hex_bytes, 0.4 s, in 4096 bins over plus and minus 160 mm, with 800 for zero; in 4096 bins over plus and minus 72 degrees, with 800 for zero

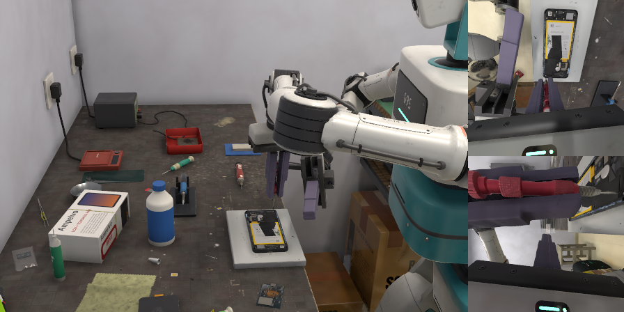R 162 560 978, -19 5 -98, 17 99 2, 0. L 98 570 1093, -4 99 12, -96 0 -26, 11. Base. Camera 646, 0 41 91, 100 -1 0

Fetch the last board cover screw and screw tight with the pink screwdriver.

800800800800800800FEF7ED7EE80074C7FF284FFF800800800
